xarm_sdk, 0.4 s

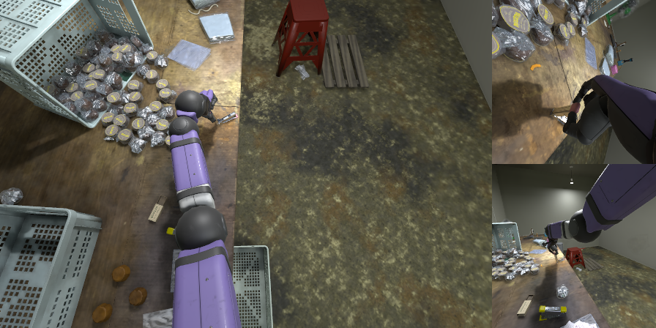R 712 140 77, 7 -37 -93, 91 41 -9, 0, tips 18 32 104, 20 62 105, 7 32 70, -8 28 64, -17 31 57. Base. Camera 256 2 752, 36 1 -93, 3 -100 0
arm.set_servo_cartesian([712.5, 139.6, 77.3, -174.2, 21.6, 116.4])
arm.set_gripper_position(0)
arm.move_thumb(17.6, 32.0, 104.3)
arm.move_index(20.1, 61.6, 104.7)
arm.move_middle(6.8, 32.4, 70.2)
arm.move_ring(-7.6, 28.3, 63.9)
arm.move_little(-17.1, 30.9, 56.7)
base.move(0.0, 0.0, 0.0)

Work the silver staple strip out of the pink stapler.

arm.set_servo_cartesian([698.6, 152.5, 64.7, -173.9, 36.6, 124.5])
arm.move_thumb(19.8, 46.6, 95.8)
arm.move_index(22.0, 45.2, 94.1)
arm.move_middle(6.8, 32.0, 71.0)
arm.move_ring(-7.8, 28.4, 62.2)
arm.move_little(-16.5, 30.9, 57.5)
